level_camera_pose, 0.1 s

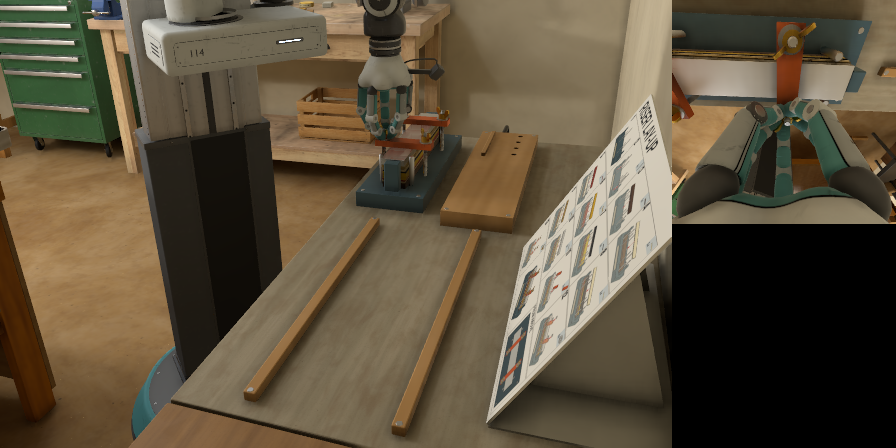R 81 405 1239, 0 100 0, -95 0 -30, 13, tips 0 -8 146, 11 -3 146, 11 14 146, -11 13 146, -10 -2 148. Camera 491, -2 44 90, 100 5 0
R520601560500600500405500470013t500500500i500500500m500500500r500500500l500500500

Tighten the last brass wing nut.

R520601559500600500400500501000t500514491i481506487m483489489r513487490l523506484
